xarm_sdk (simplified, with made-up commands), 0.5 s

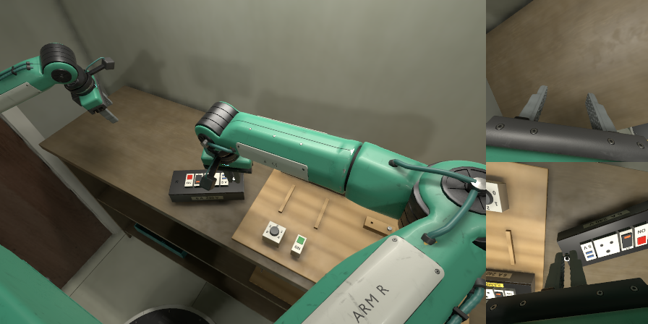R 529 -56 107, 17 2 -98, -31 95 -3, 10. L 557 408 146, 33 10 -94, -55 -79 -28, 61. Base. Camera 195 -291 635, 56 34 -76, 48 -88 -4
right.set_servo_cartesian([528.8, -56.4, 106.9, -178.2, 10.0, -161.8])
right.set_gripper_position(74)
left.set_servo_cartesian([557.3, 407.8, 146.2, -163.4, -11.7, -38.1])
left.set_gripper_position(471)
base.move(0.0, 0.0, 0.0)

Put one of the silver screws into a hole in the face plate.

right.set_servo_cartesian([496.6, 64.6, 95.2, -177.4, 3.1, -134.3])
right.set_gripper_position(1)
left.set_servo_cartesian([557.2, 408.2, 146.1, -163.5, -11.8, -38.1])
